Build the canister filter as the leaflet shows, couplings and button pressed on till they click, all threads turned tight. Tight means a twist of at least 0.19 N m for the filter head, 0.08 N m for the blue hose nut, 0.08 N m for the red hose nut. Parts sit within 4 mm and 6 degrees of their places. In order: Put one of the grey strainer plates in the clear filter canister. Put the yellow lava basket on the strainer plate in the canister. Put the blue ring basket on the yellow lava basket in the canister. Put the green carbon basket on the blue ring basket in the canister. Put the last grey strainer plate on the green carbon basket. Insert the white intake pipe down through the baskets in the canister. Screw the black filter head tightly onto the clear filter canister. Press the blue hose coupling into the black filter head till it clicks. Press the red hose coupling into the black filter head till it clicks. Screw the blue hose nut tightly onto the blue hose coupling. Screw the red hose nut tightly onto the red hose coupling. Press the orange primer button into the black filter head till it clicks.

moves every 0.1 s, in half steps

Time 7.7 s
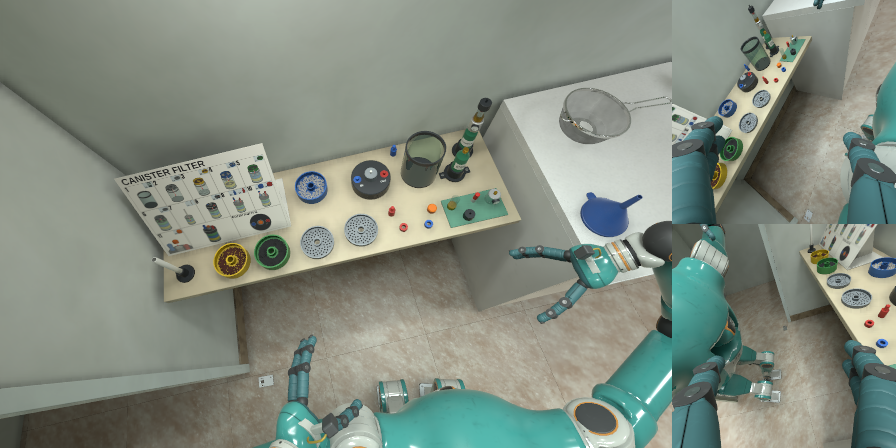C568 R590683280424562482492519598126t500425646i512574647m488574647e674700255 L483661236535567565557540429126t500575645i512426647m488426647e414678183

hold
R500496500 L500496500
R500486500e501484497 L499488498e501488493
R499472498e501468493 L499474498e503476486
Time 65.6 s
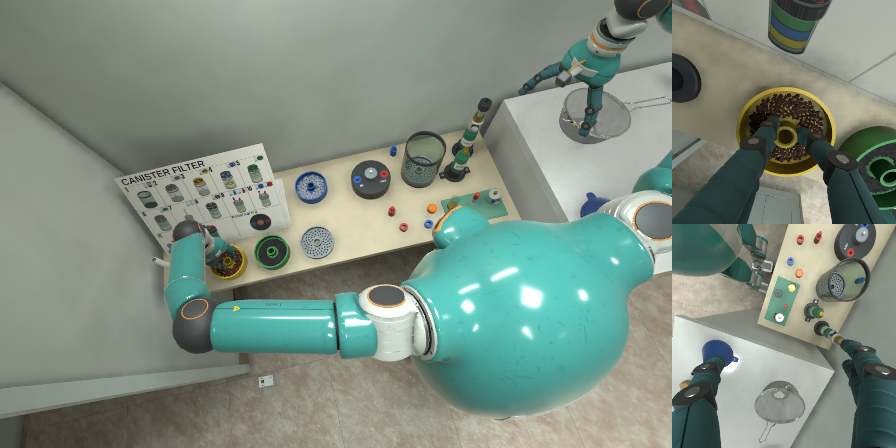C568 R604644365500600500441500581126t500425646i512574647m488574647e672612352 L392738313498600499585502553018t500521652i512487657m488485657e427643257

Li502503499m498507499
L500500500t500491497i503505499m497509498
L500494500i503507499m497509498
L500486500i503507499m497509498
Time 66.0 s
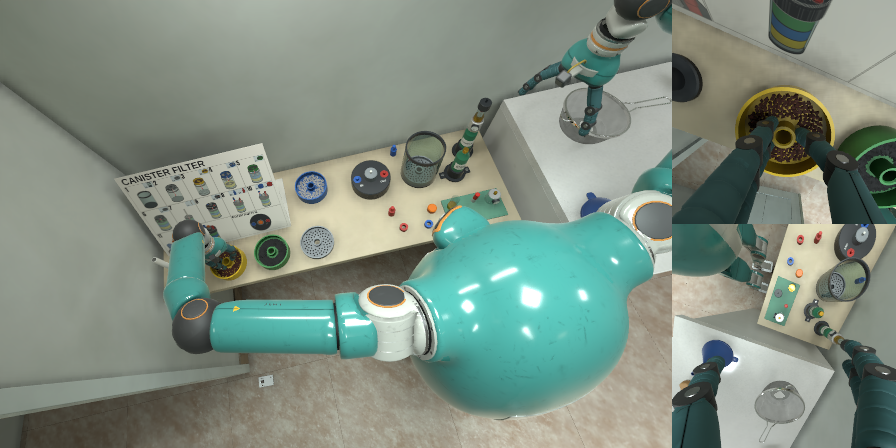C568 R604644365500600500441500581126t500425646i512574647m488574647e672612352 L392737313497600499585503553018t500520651i512485657m488484657e427643257

L506470504500502500500i504507498m496509498
L516456509i504507498m496509498
L537444517500506500500i505507498m495509498
L557438524500510500500
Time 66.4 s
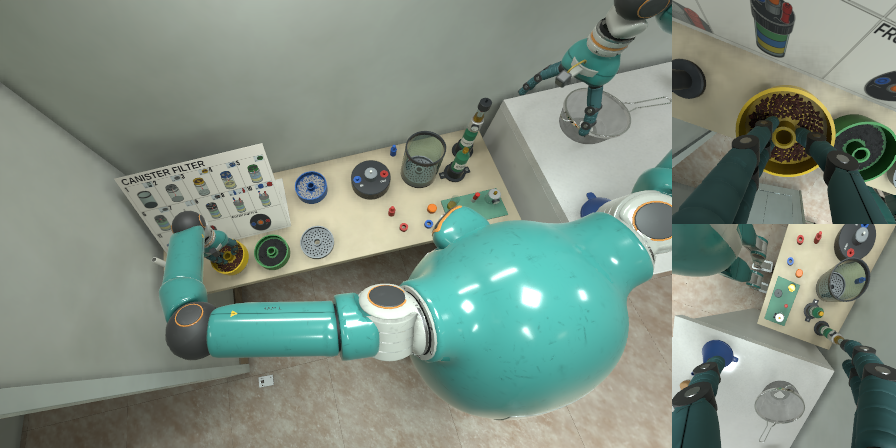C568 R604644365500600500441500581126t500425646i512574647m488574647e672612352 L398727316497600500586503550018t500520651i512486656m488484657e428638255

L568434531500514500500
L572432534500514500500
L572434534499514498500
L574436535499514498500
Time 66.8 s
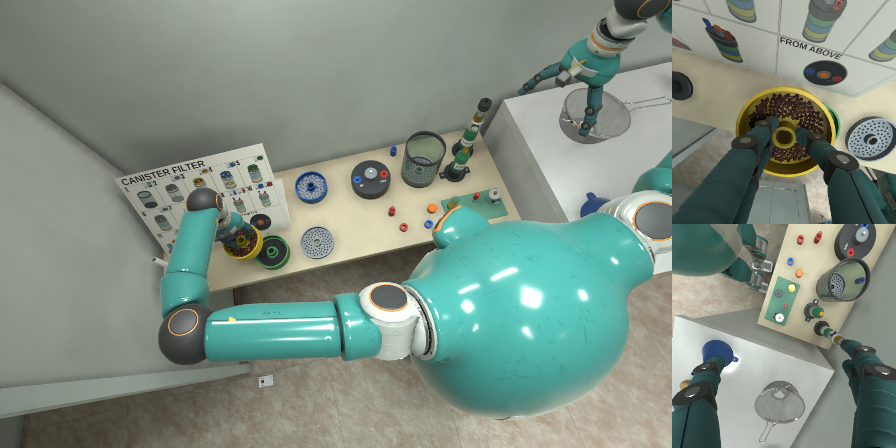C568 R604644365500600500441500581126t500425646i512574647m488574647e672612352 L413713324497600500591503541018t500520651i512486656m488484657e429632253

L580442537500514500500e502482516
L583448540500514500500
L586456541500514500500
L588462542500512500500
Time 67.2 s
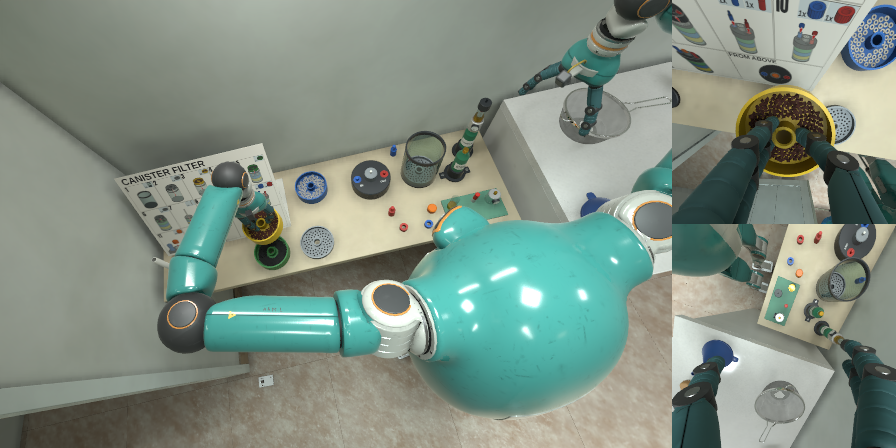C568 R604644365500600500441500581126t500425646i512574647m488574647e672612352 L431702332496600500595503531018t500520651i512486656m488484657e429630257

L591472543499512498500
L591478545499514498500
L593484544500514500500
L594488546500514500500
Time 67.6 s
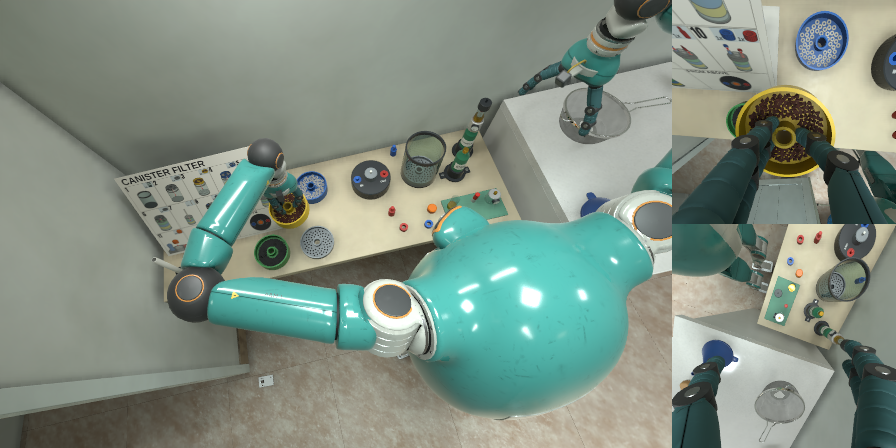C568 R604644365500600500441500581126t500425646i512574647m488574647e672612352 L451697342497600501598503522018t500520651i512486656m488484657e429633269

L593494544500514500500
L593498544500514500500e517512579
L594500546500514500500e525508583
L594500546500514500500
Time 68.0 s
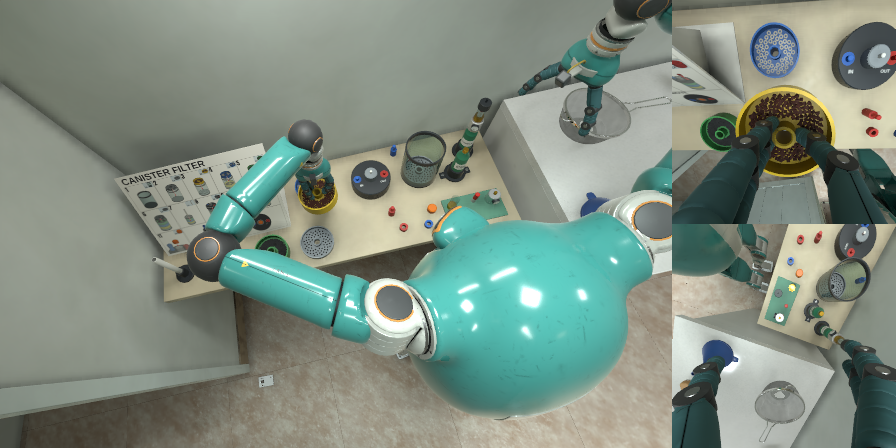C568 R604644365500600500441500581126t500425646i512574647m488574647e672613352 L472697352497600501599503511018t500520651i512486656m488484657e433636287

L594496546502514499500
L593500544500514500500
L594496546500514500500
L594496546502514499500
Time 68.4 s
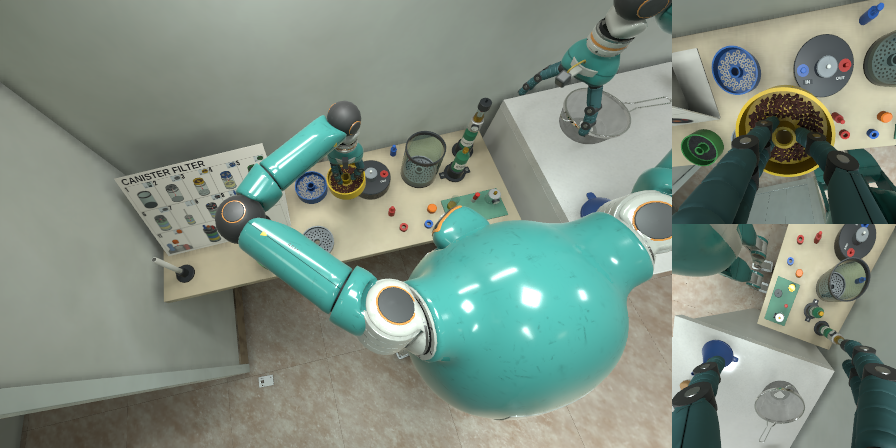C568 R604644365500600500441500581126t500425646i512574647m488574647e672612352 L493696363497600501600503500018t500520651i512486656m488484657e442638305

L594494546502512499500
L593492544500512500500
L594490546500514500500
L594488546500514500500
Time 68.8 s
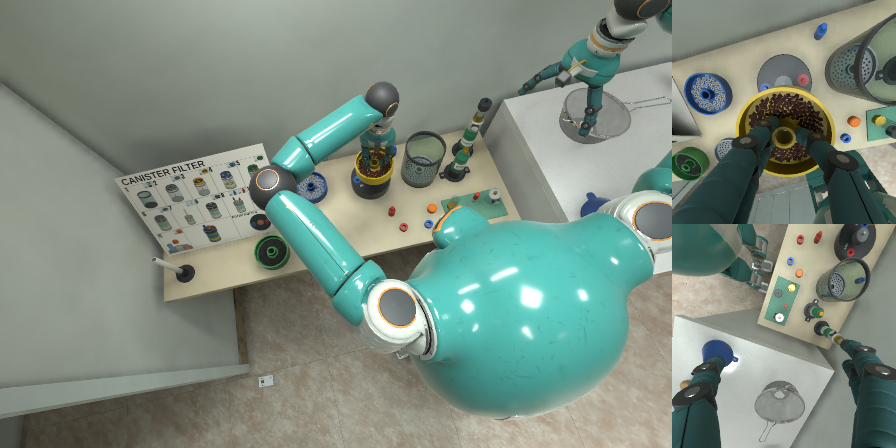C568 R604644365500600500441500581126t500425646i512574647m488574647e672612352 L513695373497600501600503491018t500520651i512486656m488484657e456639321

L593486544502514499500
L593486544502514499500
L588486542502512499500
L580486537500512500500
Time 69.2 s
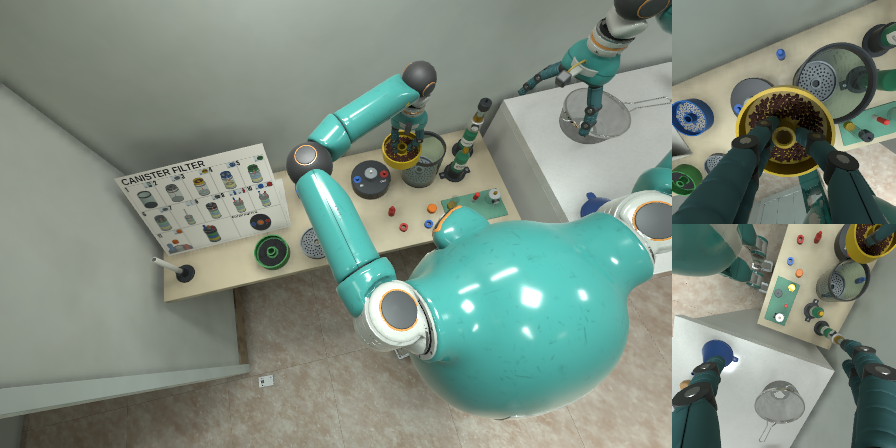C568 R604644365500600500441500581126t500425646i512574647m488574647e672612352 L533692382497600502598503481018t500520651i512486656m488484657e474638333

L561490529501510502500
L543492521503506501500
L522496511502504499500
hold
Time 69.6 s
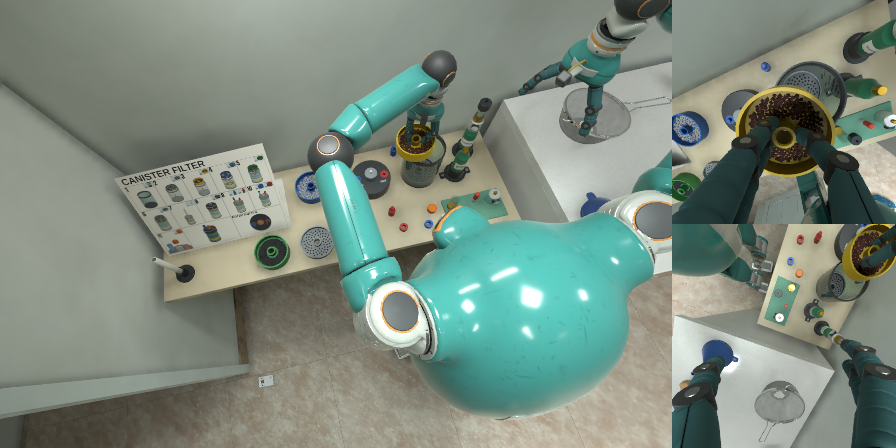C568 R604644365500600500441500581126t500425646i512574647m488574647e672612352 L541691386497600502597504476018t500520651i512486656m488484657e485637337

hold
hold
hold
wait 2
L519504510499500503500i500505499
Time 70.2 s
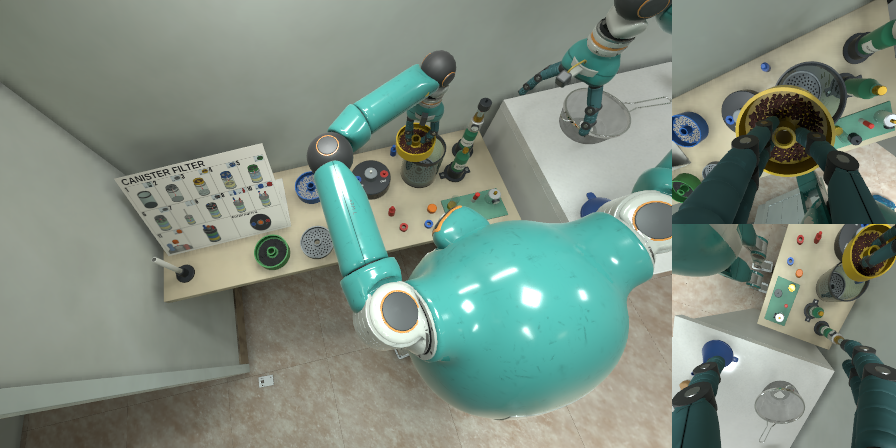C568 R604644365500600500441500581126t500425646i512574647m488574647e672612352 L540691386497600503597504476018t500520651i512486656m488484657e484637337

L537508517
L547512520500500504500
L542514520500498504500t500494498m500505499
L529518514499500503500
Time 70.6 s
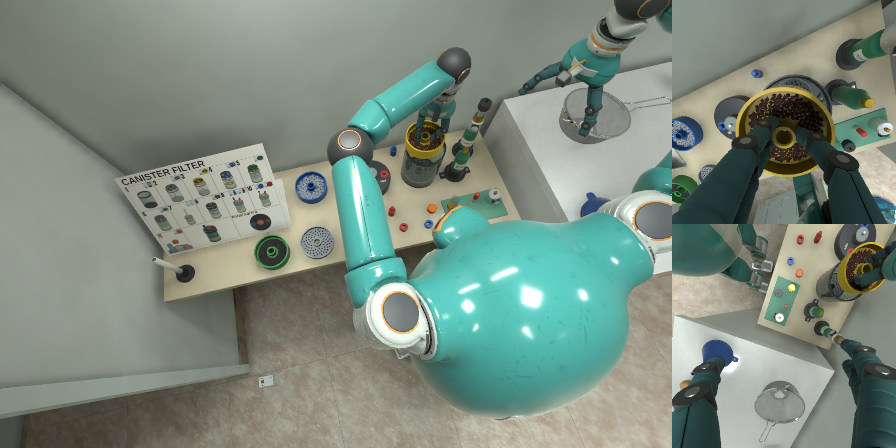C568 R604644365500600500441500581126t500425646i512574647m488574647e672612352 L549694390494600501597506477018t500520651i512486656m488484657e496638340

L516522509m500506499
L506526504500500500500
L503530501
L500534500
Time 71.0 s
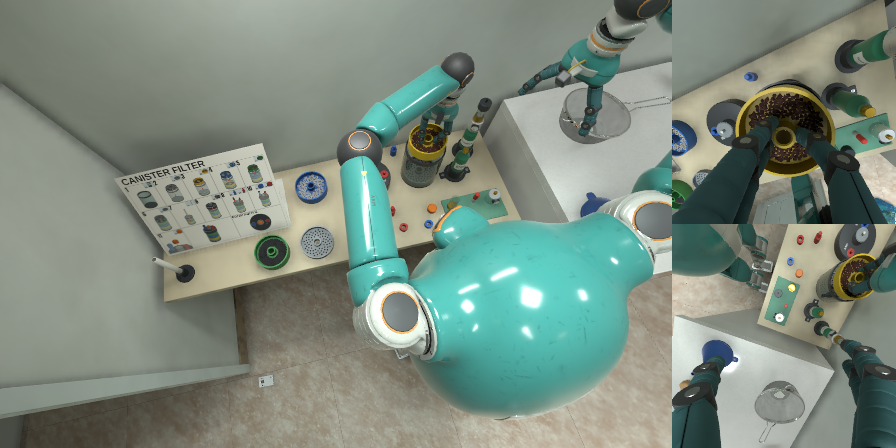C568 R604644365500600500441500581126t500425646i512574647m488574647e672612352 L551699391493600501597507477018t500520651i512486656m488484657e499641340

L500538500
L500548500
L501560502
L501564502
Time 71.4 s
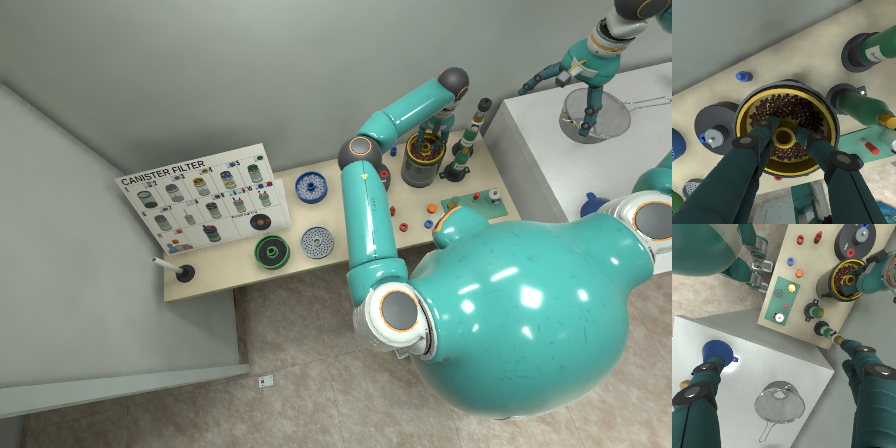C568 R604644365500600500441500581126t500425646i512574647m488574647e672612352 L551710391493600501597507477018t500520651i512486656m488484657e500646340

L500564500
L500564500
L500562500
L501552502
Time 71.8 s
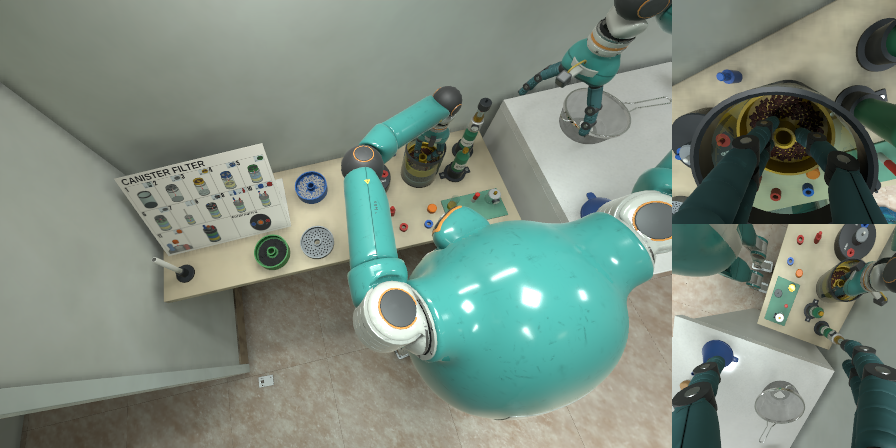C568 R604644365500600500441500581126t500425646i512574647m488574647e672612352 L551724391493600501597507477018t500520651i512486656m488484657e501654340

L501542502
L500530500
L500522500
L500510500
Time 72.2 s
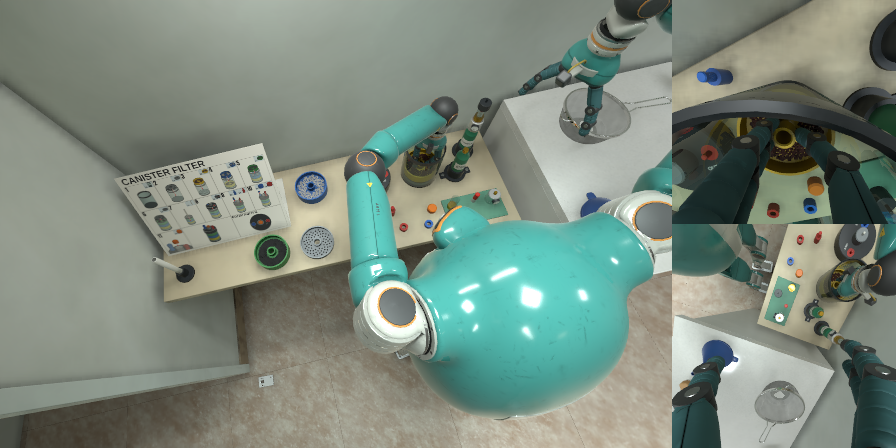C568 R604644365500600500441500581126t500425646i512574647m488574647e672612352 L551731391493600501597507477018t500520651i512486656m488484657e502658339

hold
hold
Lt500497500i500501500m500501500
Lt500505501i500500501m500501500
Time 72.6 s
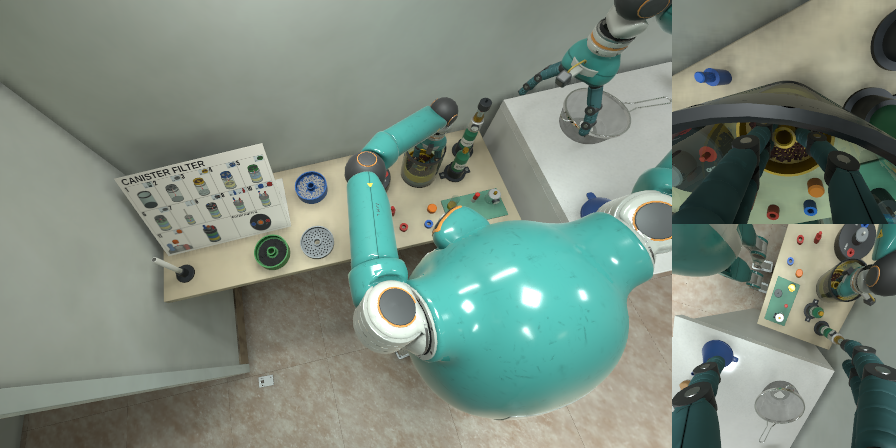C568 R604644365500600500441500581126t500425646i512574647m488574647e672612352 L551732391493600501597507477019t500521652i512486657m488483657e502658339

Lt500506501
Lt500506501m500501500
L500500500t500506500
Lt500506500
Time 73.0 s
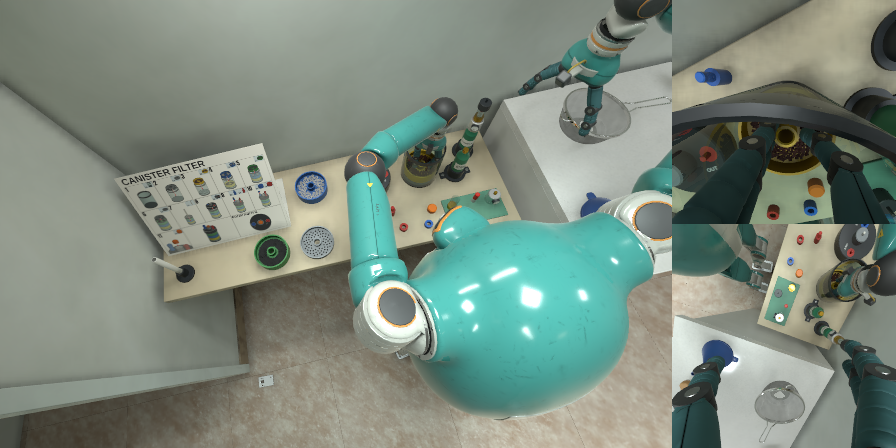C568 R604644365500600500441500581126t500425646i512574647m488574647e672612352 L551731391493600501597507477025t500528652i512487657m488483657e502658339

Lt500506500
Lt500506500
Lt500506500
Lt500506500i500499500
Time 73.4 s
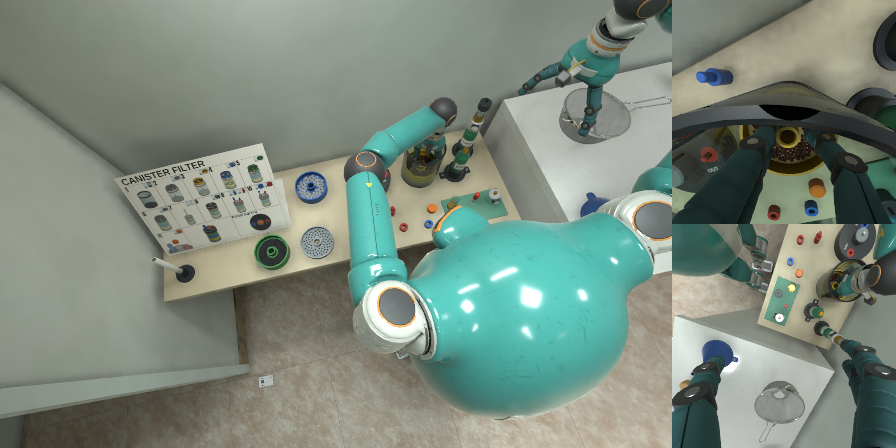C568 R604644365500600500441500581126t500425646i512574647m488574647e672612352 L551732391493600501597507477030t500533652i512488657m488484657e502658339

Lt500506500
Lt500506500
Lt500506500
L502498499t500503500
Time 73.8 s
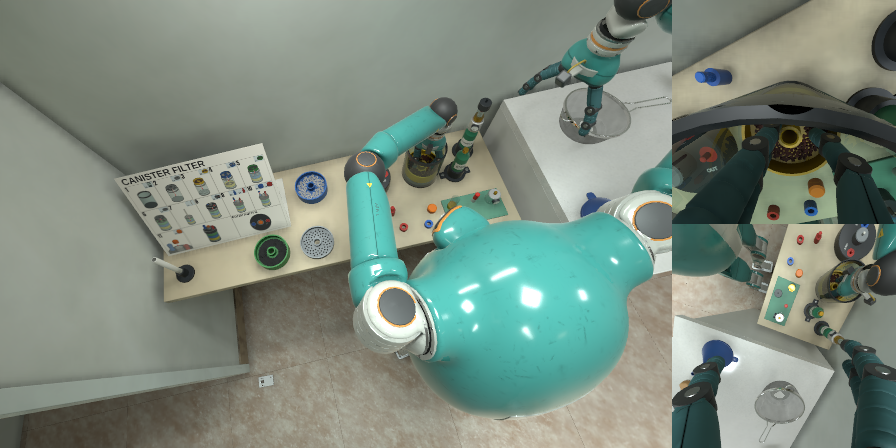C568 R604644365500600500441500581126t500425646i512574647m488574647e672612352 L551732391493600501597507477034t500538652i512490656m488484657e502658339

L502480499t500503500
L500456500t500503500
L496430501t500503500
L494416500t500503500
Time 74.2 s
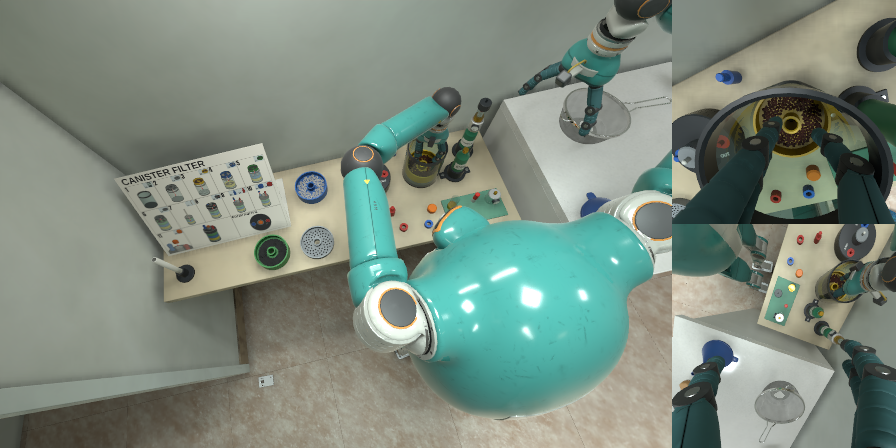C568 R604644365500600500441500581126t500425646i512574647m488574647e672612352 L551720391493600501597507477037t500541653i512490656m488484657e500653340

L492410501t500503500
L492412501t500503500
L494428502t500503500
L494450502t500503500
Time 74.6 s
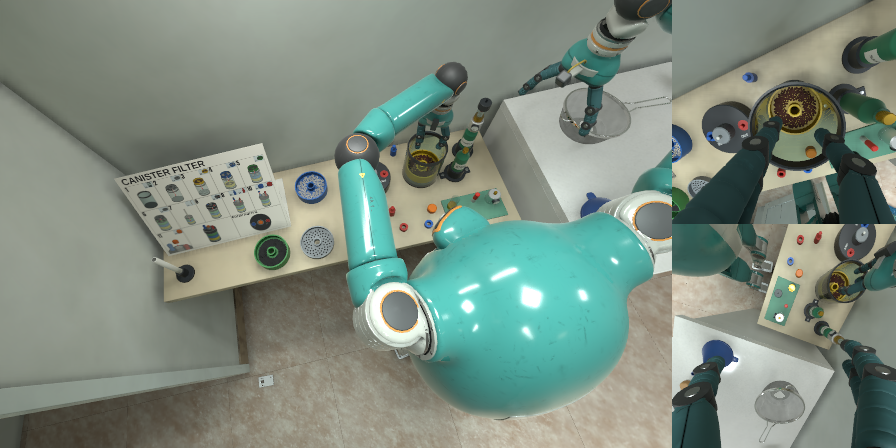C568 R604644365500600500441500581126t500425646i512574647m488574647e672612352 L549703392494600501597507477041t500545653i512490656m488484657e498643340

L498474501t500503500
Lt500503500
Lt500503500
Lt500503500
L496500500t500508499
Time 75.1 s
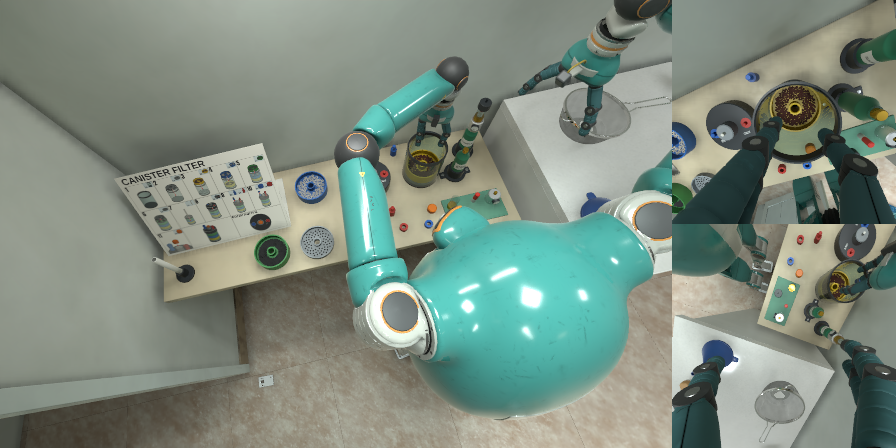C568 R604644365500600500441500581126t500425646i512574647m488574647e672612352 L549701392493600501597507477045t500549653i512490656m488484657e498641340

L480498497500498500500t500508499
L457498494500496500500t500508498
L432496491500492500500t500508498
L413494488499490498500t500508498
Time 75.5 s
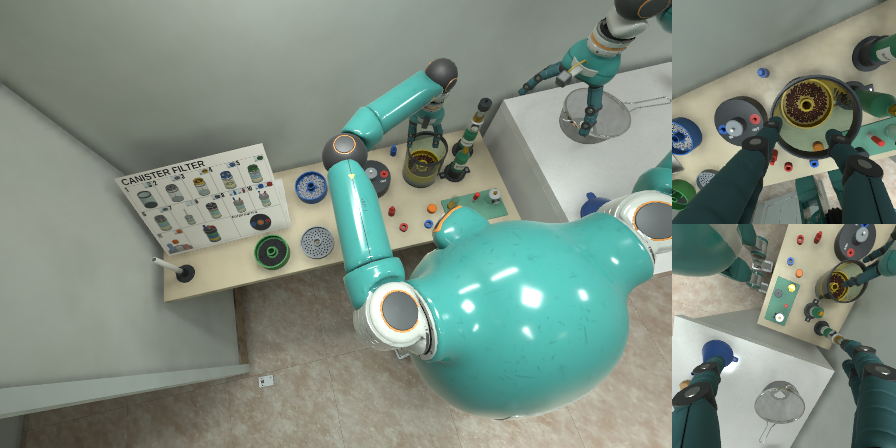C568 R604644365500600500441500581126t500425646i512574647m488574647e672612352 L540701390493600501598507480054t500558651i512490656m488484657e490641338

L402494486499490498500t500508498
L397498485499490498500t500508498
L396504483499490498500t500508497
L394508484500488500500t500508497
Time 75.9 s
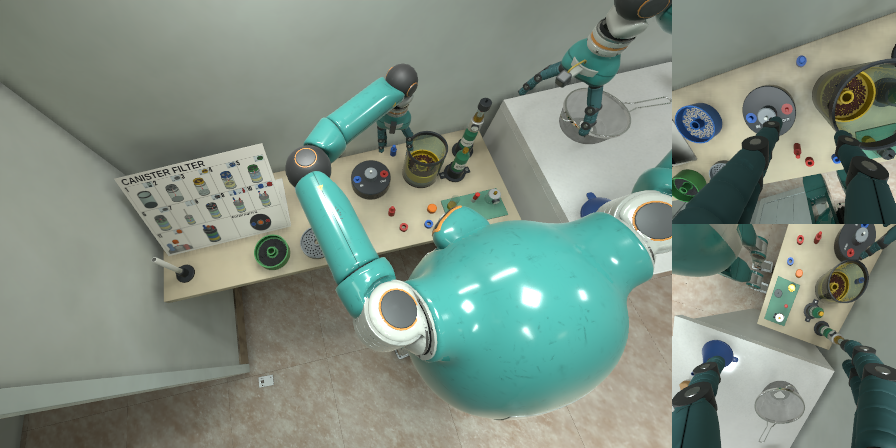C568 R604644365500600500441500581126t500425646i512574647m488574647e672612352 L519700387495600501599505487064t500568649i512490656m488484657e471641331

L397514485500488500500t500508497
L400520486499490498500t500508497
L400528486499490498500t500508497
L400532486500488500500t500507496
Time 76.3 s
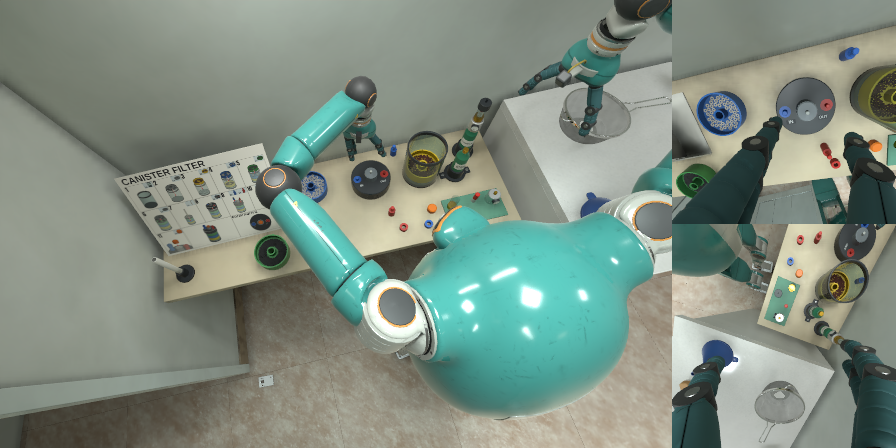C568 R604644365500600500441500581126t500425646i512574647m488574647e672612352 L496705384496600500600504496073t500577645i512490656m488484657e456643322

L402538488500488500500t500507496
L405542489502490499500t500507496
L407548488499490498500t500507496
L410550486499490498500t500507496
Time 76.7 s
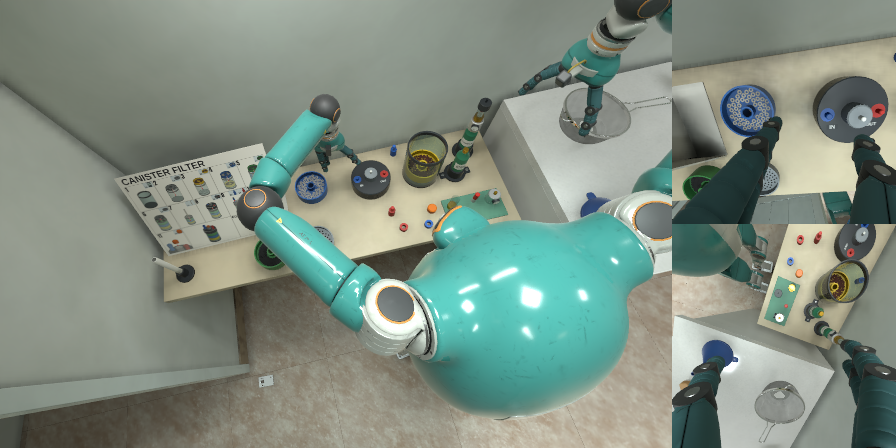C568 R604644365500600500441500581126t500425646i512574647m488574647e672612352 L475714381496600500600503504082t500586640i512490656m488484657e447647313

L416550489500490500500t500507495
L423546490502490499500t500507495
L439536492502492499500t500507495
L457524494500494500500t500505496
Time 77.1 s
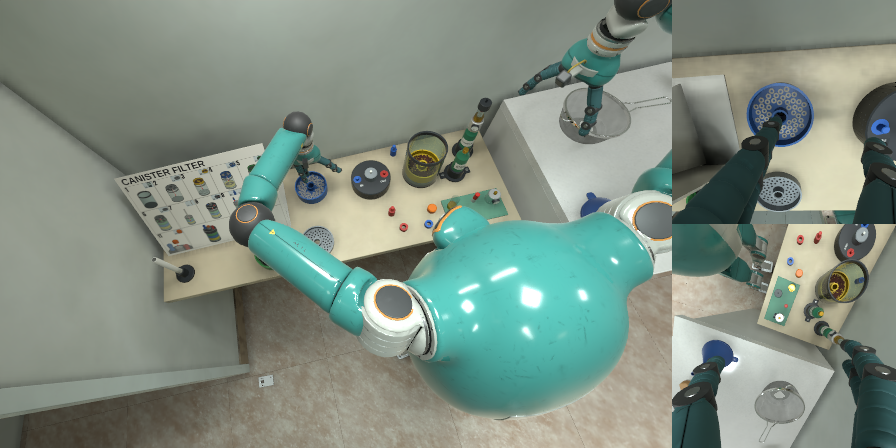C568 R604644365500600500441500581126t500425646i512574647m488574647e672612352 L459724378497600500599502511090t500594635i512490656m488484657e443651307

L477512496t500505496
Lt500504497
Lt500502499
Lt500502499
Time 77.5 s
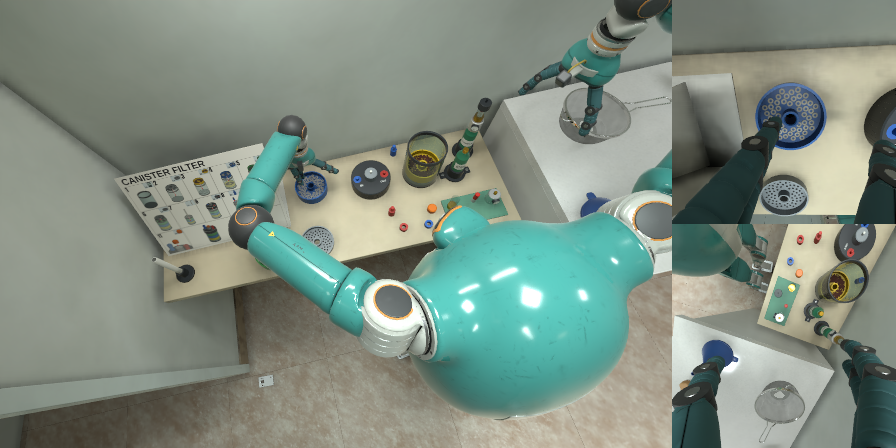C568 R604644365500600500441500581126t500425646i512574647m488574647e672612352 L456725378497600500599503512096t500599631i512490656m488484657e442652306

Lt500503498
Lt500502498
hold
Lt500502498
Lt500502498
Lt500501499
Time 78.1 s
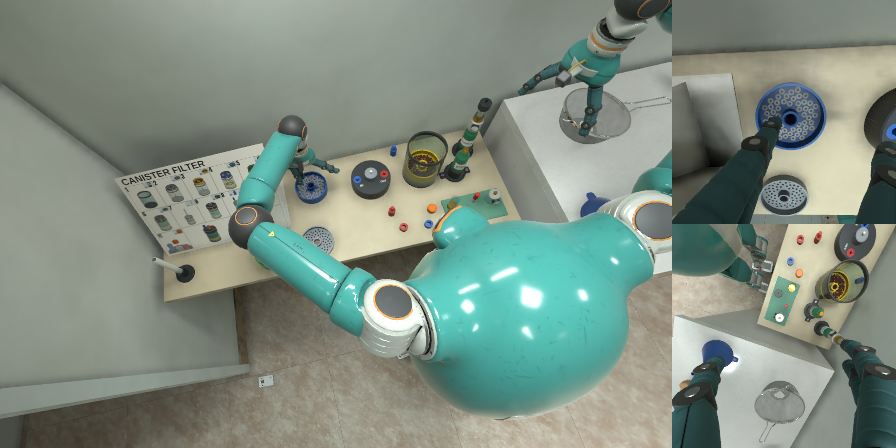C568 R604644365500600500441500581126t500425646i512574647m488574647e672612352 L456725378497600500599503512099t500602628i512490656m488484657e442652306

Lt500488510i500500499m500504499
Lt500454526
Lt500418527m500504499
Lt500394507i500500499m500504499
